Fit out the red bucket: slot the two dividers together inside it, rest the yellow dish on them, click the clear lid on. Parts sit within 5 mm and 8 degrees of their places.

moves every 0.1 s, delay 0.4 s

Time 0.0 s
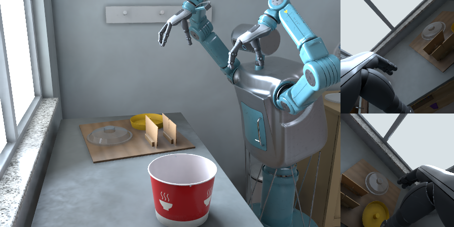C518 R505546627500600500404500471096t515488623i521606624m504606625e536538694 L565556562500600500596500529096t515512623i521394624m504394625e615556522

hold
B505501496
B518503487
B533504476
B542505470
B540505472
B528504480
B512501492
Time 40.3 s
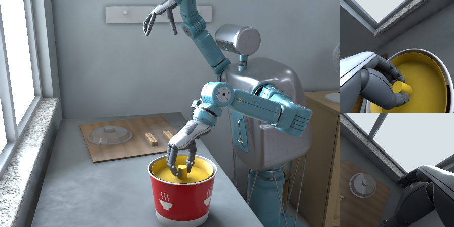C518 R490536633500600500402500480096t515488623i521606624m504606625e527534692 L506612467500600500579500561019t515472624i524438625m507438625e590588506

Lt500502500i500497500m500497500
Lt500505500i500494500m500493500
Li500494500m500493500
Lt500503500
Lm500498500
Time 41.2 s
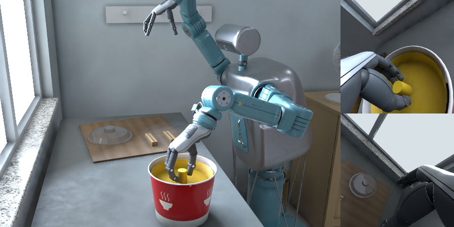C518 R490536633500600500402500480096t515488623i521606624m504606625e527534692 L506613467499600500580500561034t515478625i524429625m507429625e590588506

L492468515500501500500t500507500i500492500m500492500
L486470527500503500500t500513500i500487500m500487500
L479479539500505500500t500513500i500488500m500488500
L476491547500505500500
L474497550500505500500
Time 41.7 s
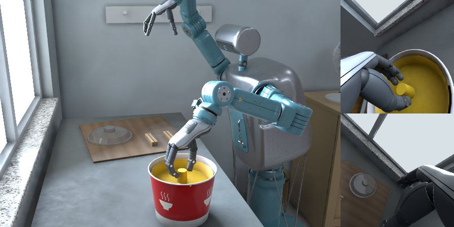C518 R490536633500600500402500480096t515488623i521606624m504606625e527534692 L506607468499600500580500560037t515479625i524428625m507427625e588584506

L473499550500506500500
L473500551501506500500e482491506
L474501551501506500500e481489507
L474501550500506500500
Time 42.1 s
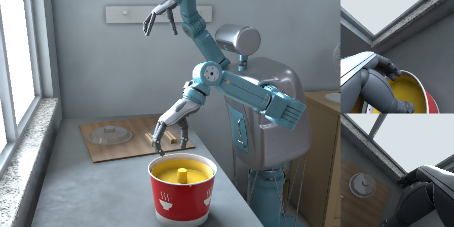C518 R490536633500600500402500480096t515488623i521606624m504606625e527534692 L497599485499600500583501555063t515492625i524415625m507415625e582582507

L474503550500506500500
L474504550500505500500
L474504550500505500500
L474505550500506500500e472491516
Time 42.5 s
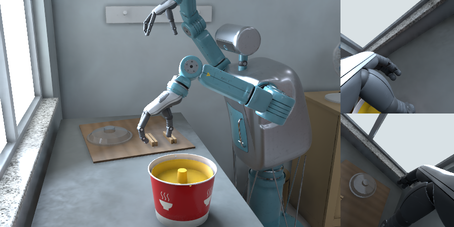C518 R490536633500600500402500481096t515488623i521606624m504606625e527534692 L486599506499600500588501548064t515493625i524414625m507414625e574578510

L474506549501506500500e472491517
L474506549501506500500e471493519
L474507550500506500500e470495522
L474509550500505500500
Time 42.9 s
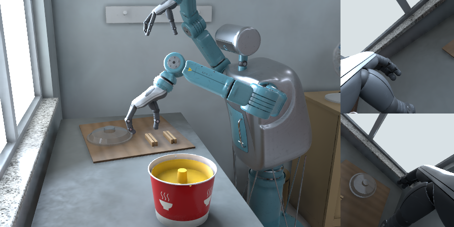C518 R490536633500600500402500480096t515488623i521606624m504606625e527534692 L475601528500600500591500541064t515493625i524414625m507414625e562575516

L474509550500505501500
L475509549500506501500
L475509549500506500500
L474511549500506500500e473499534
